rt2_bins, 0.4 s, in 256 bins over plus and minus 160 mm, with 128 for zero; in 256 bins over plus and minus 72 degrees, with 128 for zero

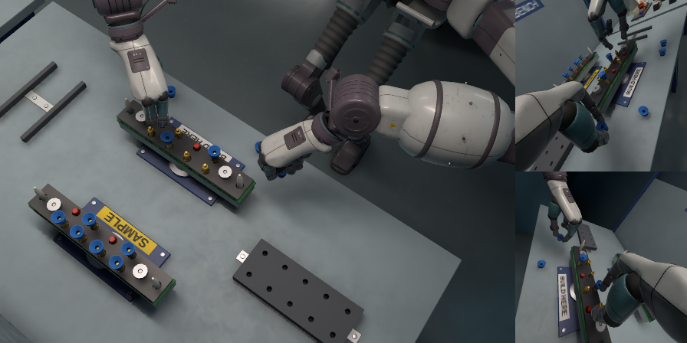R 739 -95 152, 1 -1 -100, 57 82 0, 22, tips 21 29 153, 22 87 155, 9 55 91. L 663 172 89, 1 1 -100, -82 57 0, 7, tips 22 -38 152, 24 -75 154, 9 -56 78. Base. Camera 1088 429 1058, -36 -27 -89, -63 78 2

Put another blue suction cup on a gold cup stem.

0 90 69 105 128 128 114 207 128 128 128 128 128 128 128 127 129 155 79 172 128 128 116 255 128 128 128 128 128 128 128 128 128 128 128 128
